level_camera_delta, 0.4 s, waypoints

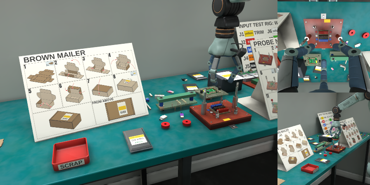R 281 276 738, -1 100 0, -98 0 22, 56, tips 0 -36 147, 31 18 147, -31 18 147. Base. Camera 424, -2 39 92, 100 5 0

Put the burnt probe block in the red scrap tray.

R500604500500500500501t500500500i500500500m500500500
